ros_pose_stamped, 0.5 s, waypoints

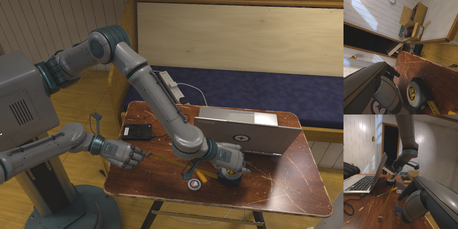R 414 272 837, 14 66 -74, 92 19 34, 1, tips 15 33 122, 16 62 122, 6 36 87, -8 31 78, -18 32 70. L 645 454 836, -16 50 -85, -88 -46 -10, 55, tips 15 4 123, 16 -96 121, 7 -36 85, -8 -31 77, -18 -32 70. Camera 927 -23 1552, -56 47 -68, 65 76 -2
right_pose: {position: {x: 0.4136, y: 0.2721, z: 0.8370}, orientation: {x: -0.547, y: -0.756, z: -0.329, w: 0.145}}
right_gripper: {position: 0.0014}
right_thumb: {thumb_x: 0.0151, thumb_y: 0.0330, thumb_z: 0.1219}
right_index: {index_x: 0.0157, index_y: 0.0623, index_z: 0.1222}
right_middle: {middle_x: 0.0061, middle_y: 0.0364, middle_z: 0.0867}
right_ring: {ring_x: -0.0084, ring_y: 0.0312, ring_z: 0.0781}
right_little: {little_x: -0.0184, little_y: 0.0320, little_z: 0.0705}
left_pose: {position: {x: 0.6448, y: 0.4536, z: 0.8363}, orientation: {x: -0.829, y: 0.490, z: 0.201, w: 0.181}}
left_gripper: {position: 0.0555}
left_thumb: {thumb_x: 0.0150, thumb_y: 0.0043, thumb_z: 0.1229}
left_index: {index_x: 0.0160, index_y: -0.0963, index_z: 0.1207}
left_middle: {middle_x: 0.0065, middle_y: -0.0360, middle_z: 0.0855}
left_ring: {ring_x: -0.0084, ring_y: -0.0308, ring_z: 0.0770}
left_little: {little_x: -0.0184, little_y: -0.0319, little_z: 0.0696}

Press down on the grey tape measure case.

right_pose: {position: {x: 0.4080, y: 0.2851, z: 0.8134}, orientation: {x: -0.547, y: -0.756, z: -0.329, w: 0.145}}
right_gripper: {position: 0.0015}
right_thumb: {thumb_x: 0.0150, thumb_y: 0.0325, thumb_z: 0.1221}
right_index: {index_x: 0.0154, index_y: 0.0624, index_z: 0.1225}
right_ring: {ring_x: -0.0085, ring_y: 0.0306, ring_z: 0.0778}
right_little: {little_x: -0.0180, little_y: 0.0323, little_z: 0.0710}
left_pose: {position: {x: 0.6360, y: 0.4608, z: 0.7955}, orientation: {x: -0.829, y: 0.489, z: 0.202, w: 0.181}}
left_gripper: {position: 0.0576}
left_thumb: {thumb_x: 0.0150, thumb_y: 0.0032, thumb_z: 0.1218}
left_index: {index_x: 0.0154, index_y: -0.0973, index_z: 0.1204}
left_middle: {middle_x: 0.0065, middle_y: -0.0360, middle_z: 0.0872}
left_ring: {ring_x: -0.0084, ring_y: -0.0318, ring_z: 0.0778}
left_little: {little_x: -0.0176, little_y: -0.0323, little_z: 0.0706}
